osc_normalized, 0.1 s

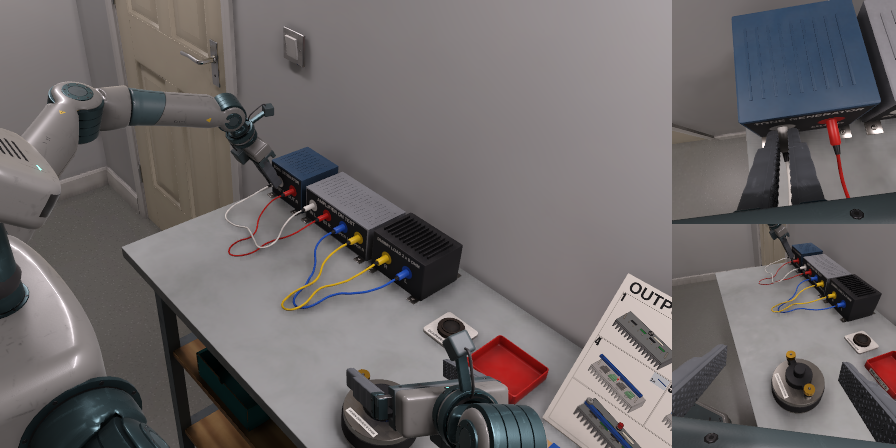R 451 -279 290, 32 78 -54, 89 -44 -10, 128. L 811 526 62, 48 0 -88, 0 -100 0, 10. Base. Camera -30 -678 974, 54 61 -58, 77 -64 3

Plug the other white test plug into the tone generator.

[-0.003, 0.002, 0.002, 0.000, 0.000, 0.000, -1.00, 0.000, 0.000, 0.000, 0.000, 0.000, 0.000, 0.99, 0.000, 0.000, 0.000]
